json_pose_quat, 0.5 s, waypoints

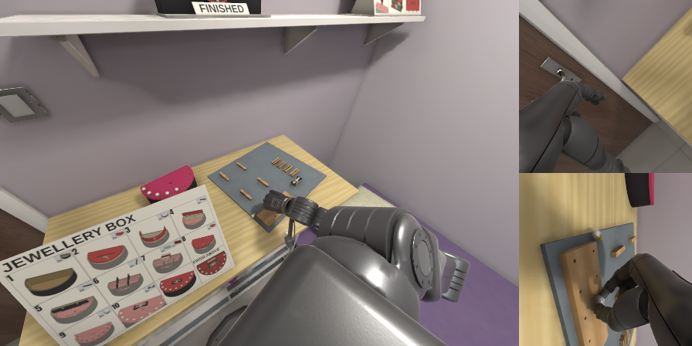R 289 -422 32, 24 -57 -79, 91 40 -1, 1, tips 15 35 124, 16 59 125, 7 44 64, -10 42 56, -22 41 52. L 657 377 281, -1 0 -100, -89 45 1, 96, tips 15 13 123, 23 -104 125, 6 -106 126, -10 -40 66, -21 -39 59. Base. Head -47 43. Camera 59 -61 629, 48 -54 -70, -73 -68 2
{"right": {"position": [0.289, -0.422, 0.032], "rotation": [0.270, 0.514, 0.793, -0.183], "gripper": 0.001, "thumb": [0.015, 0.035, 0.124], "index": [0.016, 0.059, 0.125], "middle": [0.007, 0.044, 0.064], "ring": [-0.010, 0.042, 0.056], "little": [-0.022, 0.041, 0.052]}, "left": {"position": [0.657, 0.377, 0.281], "rotation": [0.004, 0.522, -0.853, -0.004], "gripper": 0.096, "thumb": [0.015, 0.013, 0.123], "index": [0.023, -0.104, 0.125], "middle": [0.006, -0.106, 0.126], "ring": [-0.010, -0.040, 0.066], "little": [-0.021, -0.039, 0.059]}, "base": [0.000, 0.000, 0.000], "head": [-0.826, 0.755]}

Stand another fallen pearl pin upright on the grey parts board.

{"right": {"position": [0.291, -0.424, 0.046], "rotation": [0.216, 0.516, 0.815, -0.150], "gripper": 0.000, "thumb": [0.016, 0.042, 0.122], "index": [0.017, 0.052, 0.123], "middle": [0.007, 0.045, 0.063], "ring": [-0.010, 0.043, 0.056], "little": [-0.021, 0.041, 0.051]}, "left": {"rotation": [0.005, 0.522, -0.853, -0.004], "index": [0.023, -0.105, 0.125]}}
